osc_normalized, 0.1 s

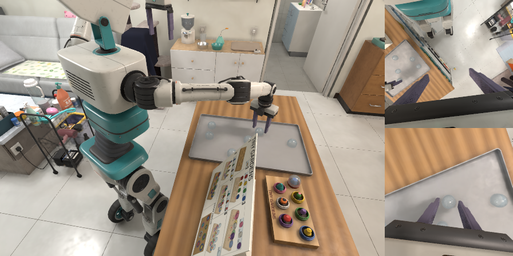R 589 -466 43, 13 -1 -99, -5 -100 0, 59. L 431 89 467, 0 0 -100, 0 100 0, 128. Base. Camera -345 -760 781, 60 50 -63, 64 -77 0

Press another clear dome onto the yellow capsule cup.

[0.002, -0.003, -0.035, 0.000, 0.000, 0.000, 0.08, 0.000, 0.000, 0.000, 0.000, 0.000, 0.000, -1.00, 0.000, 0.000, 0.000]
